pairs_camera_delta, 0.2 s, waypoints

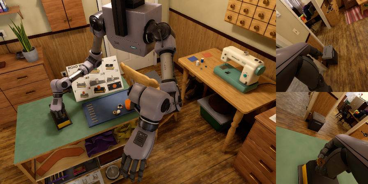R -534 164 1314, 6 75 65, -7 66 -75, 18, tips 15 30 124, 22 64 125, 5 63 125, -12 42 56, -27 38 53. L -8 229 627, 5 76 65, 57 -56 61, 96, tips 15 12 123, 26 -105 124, 5 -106 125, -16 -106 122, -40 -102 103. Base. Camera 1050, -5 -76 -65

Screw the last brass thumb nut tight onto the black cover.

R: position x=-1 y=+1 z=-1 rotation rx=+1.0 ry=+19.8 rz=+17.6 grip=-15 thumb thumb_x=+3 thumb_y=+23 thumb_z=-8 index index_x=-1 index_y=-12 index_z=-4 middle middle_x=+0 middle_y=-9 middle_z=-4 ring ring_x=+0 ring_y=+1 ring_z=-1 little little_x=+0 little_y=+0 little_z=-1 | L: position x=+0 y=+0 z=+0 rotation rx=-0.1 ry=+0.0 rz=+0.0 | base forward=+0 left=+0 turn_left=+0.0
